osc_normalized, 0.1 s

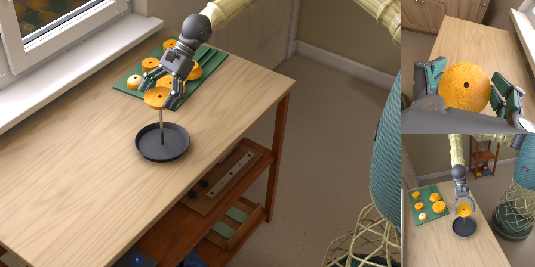R 815 61 198, 28 66 -69, 92 -40 -1, 94. Camera 231 1165 1195, 28 -68 -67, -93 -38 0

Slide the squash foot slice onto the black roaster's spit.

[0.000, -0.006, -0.014, 0.000, 0.000, 0.000, -0.55]
